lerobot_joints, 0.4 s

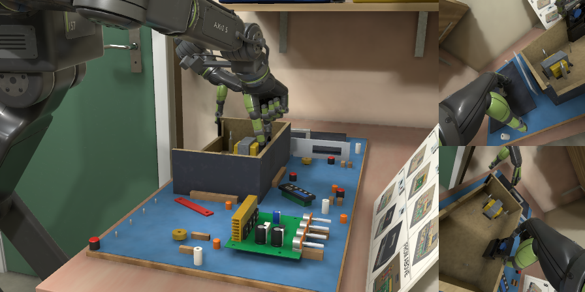R joints 87 36 -105 98 85 -35 -17, 497 -50 125, 18 -4 -98, 23 97 0, 29, tips 15 16 124, 15 74 125, 6 45 63, -10 42 56, -22 42 51. L joints 88 68 -125 129 9 -48 91, 420 238 90, 17 -4 -98, -97 17 -17, 96, tips 15 12 123, 21 -106 124, 4 -106 125, -13 -107 122, -28 -104 102. Torso joints 444. Base. Camera 517 -1015 390, -11 95 -29, 99 12 -1
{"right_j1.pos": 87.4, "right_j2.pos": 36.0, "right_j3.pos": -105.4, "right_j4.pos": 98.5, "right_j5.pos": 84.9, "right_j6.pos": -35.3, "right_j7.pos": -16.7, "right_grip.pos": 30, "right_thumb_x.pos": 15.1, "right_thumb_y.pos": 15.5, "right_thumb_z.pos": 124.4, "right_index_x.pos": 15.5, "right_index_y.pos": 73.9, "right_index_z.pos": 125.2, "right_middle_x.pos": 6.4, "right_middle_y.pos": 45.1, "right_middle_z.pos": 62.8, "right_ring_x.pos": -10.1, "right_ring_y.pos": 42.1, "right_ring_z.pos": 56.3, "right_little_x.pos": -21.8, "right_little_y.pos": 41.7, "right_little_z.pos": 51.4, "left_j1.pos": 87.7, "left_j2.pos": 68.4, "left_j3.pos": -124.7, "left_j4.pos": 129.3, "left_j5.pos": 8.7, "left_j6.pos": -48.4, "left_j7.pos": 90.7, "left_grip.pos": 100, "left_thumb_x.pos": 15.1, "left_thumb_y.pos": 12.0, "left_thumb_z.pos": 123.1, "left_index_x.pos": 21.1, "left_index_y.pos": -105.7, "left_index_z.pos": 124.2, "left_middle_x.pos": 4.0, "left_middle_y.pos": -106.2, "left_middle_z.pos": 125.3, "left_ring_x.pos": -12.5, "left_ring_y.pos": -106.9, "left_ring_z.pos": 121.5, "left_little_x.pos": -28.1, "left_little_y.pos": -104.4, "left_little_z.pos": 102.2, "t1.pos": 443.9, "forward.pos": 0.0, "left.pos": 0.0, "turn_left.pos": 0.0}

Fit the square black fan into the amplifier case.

{"right_j1.pos": 86.9, "right_j2.pos": 36.5, "right_j3.pos": -105.3, "right_j4.pos": 98.6, "right_j5.pos": 85.1, "right_j6.pos": -34.8, "right_j7.pos": -17.4, "right_grip.pos": 14, "right_thumb_x.pos": 16.1, "right_thumb_y.pos": 32.7, "right_thumb_z.pos": 121.3, "right_index_x.pos": 17.4, "right_index_y.pos": 55.9, "right_index_z.pos": 121.1, "right_middle_x.pos": 6.5, "right_middle_y.pos": 44.3, "right_middle_z.pos": 62.5, "right_ring_x.pos": -10.5, "right_ring_y.pos": 41.6, "right_ring_z.pos": 56.8, "right_little_x.pos": -21.2, "right_little_y.pos": 40.8, "right_little_z.pos": 52.0, "left_j1.pos": 87.7, "left_j2.pos": 68.4, "left_j3.pos": -124.7, "left_j4.pos": 129.3, "left_j5.pos": 8.7, "left_j6.pos": -48.4, "left_j7.pos": 90.7, "left_grip.pos": 100, "left_thumb_x.pos": 15.1, "left_thumb_y.pos": 12.0, "left_thumb_z.pos": 123.1, "left_index_x.pos": 21.1, "left_index_y.pos": -105.6, "left_index_z.pos": 124.2, "left_middle_x.pos": 4.0, "left_middle_y.pos": -106.2, "left_middle_z.pos": 125.3, "left_ring_x.pos": -12.5, "left_ring_y.pos": -106.9, "left_ring_z.pos": 121.5, "left_little_x.pos": -28.1, "left_little_y.pos": -104.4, "left_little_z.pos": 102.2, "t1.pos": 443.9, "forward.pos": 0.0, "left.pos": 0.0, "turn_left.pos": 0.0}
